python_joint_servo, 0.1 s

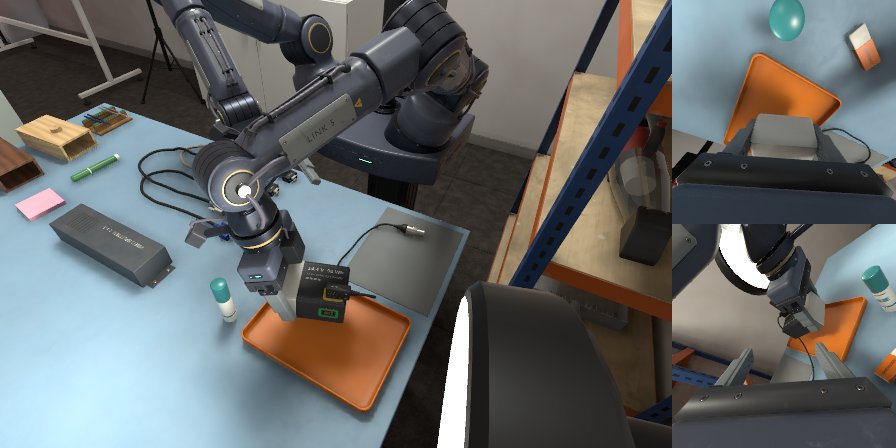R joints 12 53 35 110 -62 -23 45, 507 106 154, 39 89 -25, 53 -44 -73, 88. L joints -5 62 9 49 -40 85 -42, 622 187 86, -11 23 -97, -89 -46 -1, 75. Torso joints 457. Camera 858 428 561, -59 -40 -71, -56 83 0
right.servo_j([0.206, 0.928, 0.612, 1.917, -1.074, -0.396, 0.779])
right.gripper.move(0.088)
left.servo_j([-0.087, 1.082, 0.160, 0.857, -0.693, 1.484, -0.734])
left.gripper.move(0.075)
torso.move(0.457)

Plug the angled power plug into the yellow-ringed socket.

right.servo_j([0.207, 0.929, 0.612, 1.917, -1.075, -0.397, 0.779])
left.servo_j([-0.102, 1.123, 0.140, 0.853, -0.728, 1.485, -0.766])
left.gripper.move(0.065)
